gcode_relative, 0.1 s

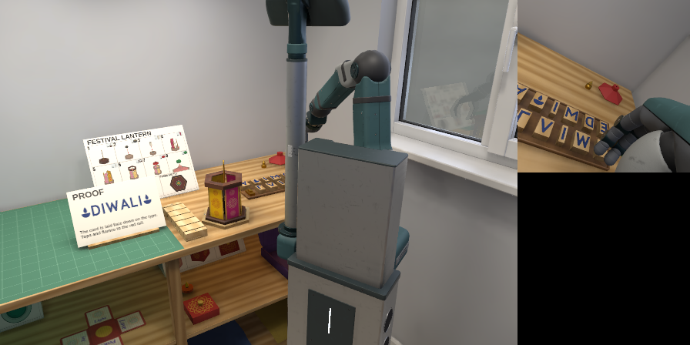R 364 392 224, -5 10 -99, 74 67 3, 38, tips 15 21 124, 21 74 126, 4 73 125. Base. Camera -949 -348 729, 75 54 -37, 58 -81 -1

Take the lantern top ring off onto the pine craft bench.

M100 (base) -15.8 -0.4 3.3
